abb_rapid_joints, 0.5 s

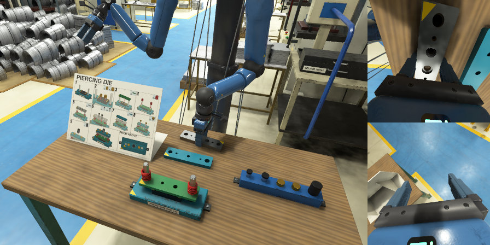R joints 59 9 132 32 -103 152, 403 -530 353, 70 -16 -69, -23 -97 0, 94. L joints -9 -20 108 0 -89 -66, 306 181 14, -1 0 -100, 97 26 0, 56. Torso joints 832. Base. Camera 960 608 650, -63 -52 -57, -65 76 3
T_ROB_R: MoveAbsJ [59.1,9.5,131.6,32.2,-103.2,152.4], vmax, fine, tool0;
T_ROB_R: g_MoveTo 94.0;
T_ROB_L: MoveAbsJ [-8.8,-19.5,108.2,-0.1,-89.0,-66.3], vmax, fine, tool0;
T_ROB_L: g_MoveTo 56.0;
Set_torso [832.1];
Set_base [0.0,0.0,0.0];

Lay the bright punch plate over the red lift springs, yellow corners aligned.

T_ROB_R: MoveAbsJ [59.2,9.4,131.6,32.3,-103.2,152.3], vmax, fine, tool0;
T_ROB_L: MoveAbsJ [-8.1,-19.0,112.4,-0.1,-93.6,-62.8], vmax, fine, tool0;
T_ROB_L: g_MoveTo 45.9;
